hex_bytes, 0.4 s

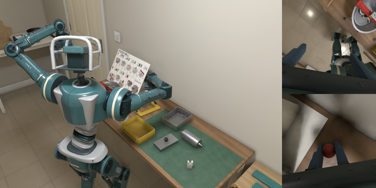R 87 993 1512, 3 93 38, 100 0 -8, 28. L -494 602 1351, -1 100 0, 93 1 -37, 110. Base. Camera 1020, 0 55 83, 100 0 0

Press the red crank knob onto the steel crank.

95C801495800800800FFF800800800800800800000800800800
